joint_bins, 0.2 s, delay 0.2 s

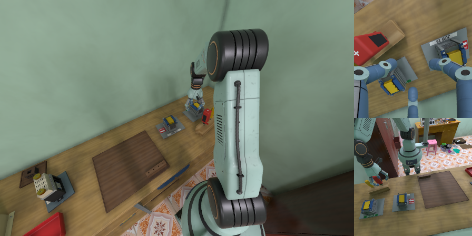R joints 31 27 94 3 54 -66, 452 -263 244, 1 0 -100, 84 55 1, 61, tips 0 -38 147, 33 19 147, -34 19 147. Torso joints 316. Base. Camera 34 164 768, 55 -39 -73, -58 -82 0

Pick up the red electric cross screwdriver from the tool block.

143 126 130 131 129 139 110 128 128 128 128 128 128 128 128 128 128 128 128 128
